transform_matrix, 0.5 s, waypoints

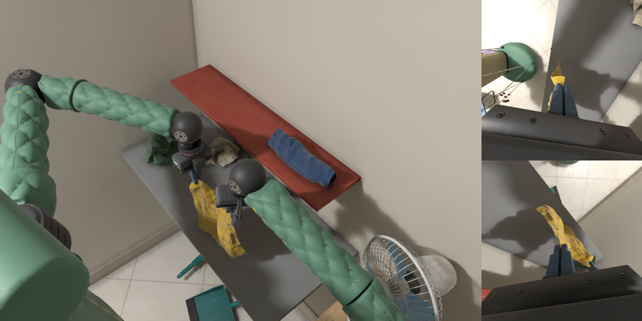R 539 197 320, -2 34 -94, -90 39 17, 2. L 530 376 279, 0 -6 -100, 100 6 0, 2. Base. Camera 208 -330 1164, 39 57 -72, 82 -57 0
right matrix: -0.426 -0.904 -0.024 0.539 -0.853 0.393 0.343 0.197 -0.301 0.166 -0.939 0.320; gripper: 0.002
left matrix: -0.055 0.998 0.005 0.530 0.997 0.056 -0.061 0.376 -0.062 0.002 -0.998 0.279; gripper: 0.002
base: 0.000 0.000 0.000

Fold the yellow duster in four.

right matrix: -0.372 -0.928 -0.024 0.531 -0.875 0.341 0.344 0.191 -0.311 0.149 -0.939 0.301; gripper: 0.000
left matrix: -0.056 0.998 -0.010 0.518 0.984 0.057 0.171 0.389 0.171 0.000 -0.985 0.301; gripper: 0.001
